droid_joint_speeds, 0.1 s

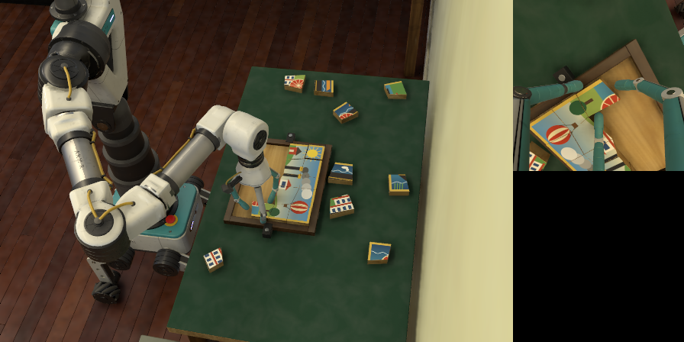R joints 71 62 -74 129 79 -93 -50, 478 -253 30, 0 0 -100, -41 91 0, 57, tips 0 -34 199, 31 18 200, -31 18 200. Torso joints 298. Base. Camera 777 -1129 1354, -20 59 -78, 98 19 -10

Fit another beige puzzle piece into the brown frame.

[0.23, 0.00, -0.04, 0.11, 0.12, -0.11, 0.11, 0.66, 0.000, 0.000, 0.000, 0.000, 0.000, 0.000, 0.000, 0.000, 0.000, 0.001, 0.000, 0.000, 0.00]
